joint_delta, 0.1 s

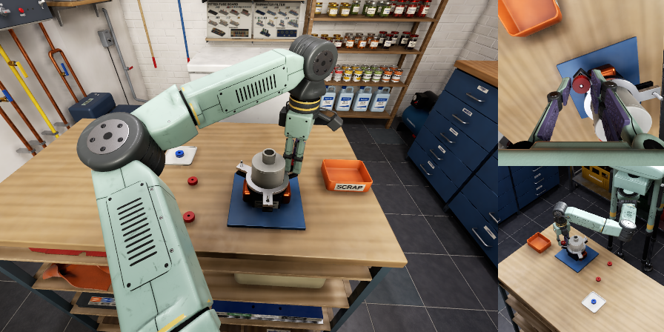R joints -25 106 74 99 71 103 46, 654 -223 109, 0 0 -100, -83 56 0, 32. Torso joints 594. Base. Camera 239 -17 473, 75 -16 -65, -21 -98 0

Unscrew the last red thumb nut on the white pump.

R500498499501501500799500 T501 B500500500
